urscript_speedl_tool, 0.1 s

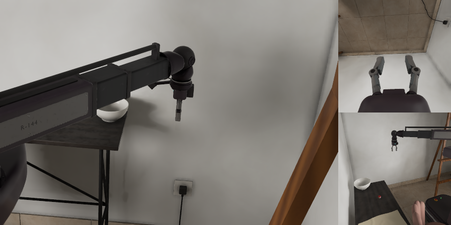R 86 788 1558, 0 100 0, 5 0 100, 42. Camera 1049, 3 45 89, 100 -7 0

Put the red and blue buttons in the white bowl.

speedl(in_tool([0.215, 0.130, 0.000, 0.00, 0.00, 0.00]), a=5)
rq_move(103)
